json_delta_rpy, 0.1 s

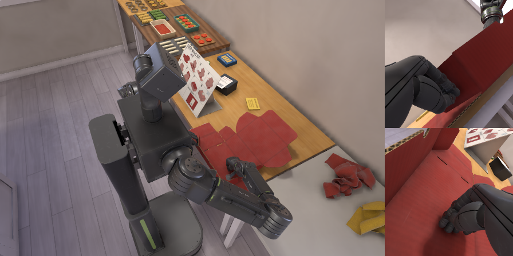R 380 -70 831, 3 6 -100, 16 99 6, 0, tips 13 55 96, 17 34 101, 4 33 100, -10 41 102, -23 44 92. L 296 134 852, 69 -36 -63, -56 30 -78, 0, tips 10 -37 101, 19 -39 104, 3 -42 106, -10 -42 102, -23 -44 92. Base. Camera -75 -518 1884, 30 57 -77, 89 -45 1

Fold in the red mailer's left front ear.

{"right": {"thumb": {"thumb_x": -2.0, "thumb_y": -5.9, "thumb_z": 6.3}, "index": {"index_x": 0.8, "index_y": 3.8, "index_z": 2.2}, "middle": {"middle_x": -0.6, "middle_y": 2.2, "middle_z": 0.6}}, "left": {"position": {"x": 4.1, "y": -3.3, "z": 1.6}, "rotation": {"roll": 0.9, "pitch": 1.2, "yaw": -5.3}}}
